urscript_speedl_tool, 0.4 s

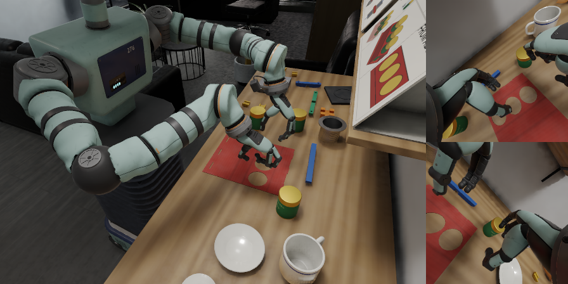R 94 482 458, -1 100 1, 90 1 -43, 34, tips 13 8 93, 13 71 93, 5 37 62. L 144 458 557, -37 93 -5, -86 -32 40, 45, tips 13 -11 105, 18 -68 106, 3 -69 105. Base. Camera 606, -3 66 75, 100 5 0

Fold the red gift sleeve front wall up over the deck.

speedl(in_tool([0.131, 0.097, 0.131, 0.00, -0.01, -0.01]), a=5) # right
rq_move(149) # right
set_thumb([0.000, 0.000, 0.000]) # right
set_index([0.000, 0.000, 0.000]) # right
set_middle([0.000, 0.000, 0.000]) # right
speedl(in_tool([-0.063, -0.165, 0.084, -0.33, 0.23, -0.09]), a=5) # left
rq_move(220) # left
set_thumb([0.005, -0.042, -0.013]) # left
set_index([0.000, 0.034, -0.008]) # left
set_middle([0.000, 0.022, -0.003]) # left
set_base([0.000, 0.000, 0.000])
